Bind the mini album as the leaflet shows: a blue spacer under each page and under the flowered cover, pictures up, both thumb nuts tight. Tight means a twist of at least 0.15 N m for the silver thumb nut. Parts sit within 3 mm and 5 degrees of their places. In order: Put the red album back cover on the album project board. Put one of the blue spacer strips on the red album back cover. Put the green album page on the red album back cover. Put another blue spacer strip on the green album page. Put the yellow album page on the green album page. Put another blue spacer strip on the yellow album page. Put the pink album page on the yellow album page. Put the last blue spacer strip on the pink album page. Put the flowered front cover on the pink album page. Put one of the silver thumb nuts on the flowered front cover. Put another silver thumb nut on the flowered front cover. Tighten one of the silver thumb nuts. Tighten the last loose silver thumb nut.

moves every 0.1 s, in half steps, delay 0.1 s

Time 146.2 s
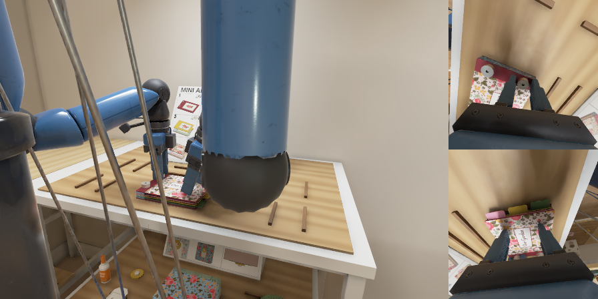C516 R480567404467594510470500404060e507521319 L455567422500600500488500599032e404522362

L500500500500388500500
L500500500500388500500
L500500500500388500500
L500500502500388498500
L500498502500390498500
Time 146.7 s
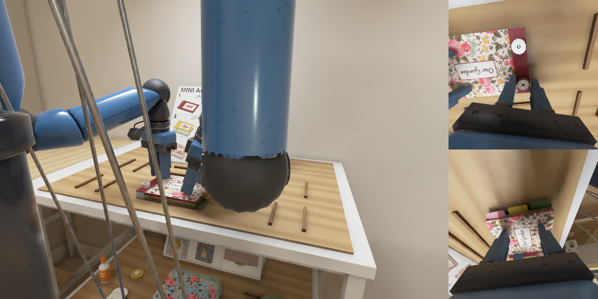C516 R480567404467594510470500404060e507521319 L455567422500600500408500538032e404522362

L500498500500390500500
L500500500500388500500
L500500500500388500500
L500500500500390500500
L500500500500390500500
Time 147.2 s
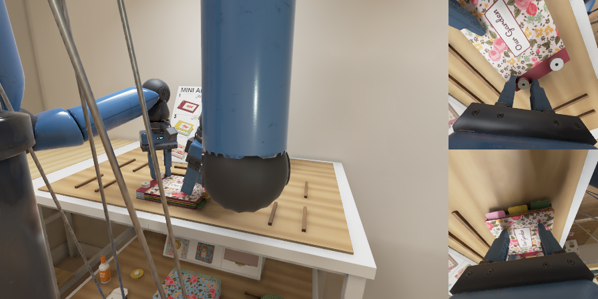C516 R480567404467594510470500404060e507521319 L454567422500600500421500439032e404522362

L500500500500388498500
L500500500500396498485
L500500500500436500500
L502500500500478500500
L502500500500496500500
